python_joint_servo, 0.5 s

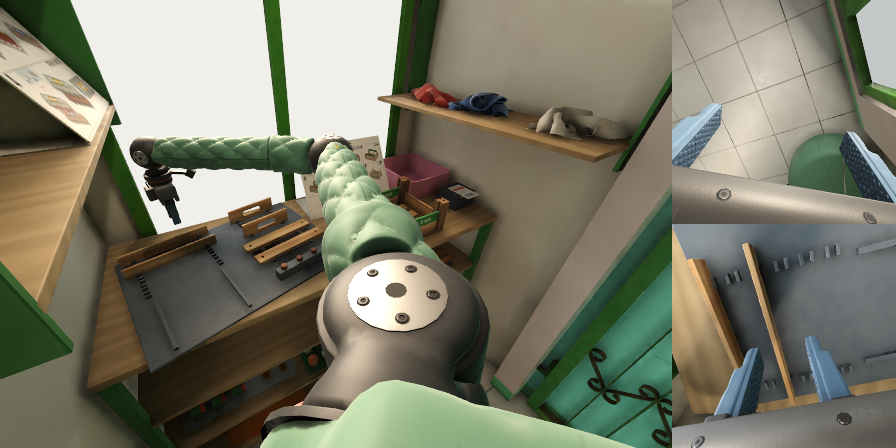R joints 80 68 -81 85 87 -90 -43, 799 -628 181, -1 0 -100, -86 51 1, 40. L joints -16 77 -3 137 58 -91 61, 458 466 51, 6 17 -98, 25 -96 -15, 110. Torso joints 704. Base. Head -72 34. Camera 87 -85 662, 26 -79 -56, -95 -31 1
right.servo_j([1.404, 1.189, -1.417, 1.475, 1.510, -1.565, -0.753])
right.gripper.move(0.040)
left.servo_j([-0.285, 1.341, -0.048, 2.396, 1.010, -1.586, 1.058])
left.gripper.move(0.110)
torso.move(0.704)
base.move(0.000, 0.000, 0.000)
head.move(-1.252, 0.596)

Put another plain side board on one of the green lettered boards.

right.servo_j([1.375, 1.099, -1.429, 1.381, 1.490, -1.512, -0.769])
left.servo_j([-0.292, 1.340, -0.047, 2.396, 1.005, -1.581, 1.059])
torso.move(0.707)
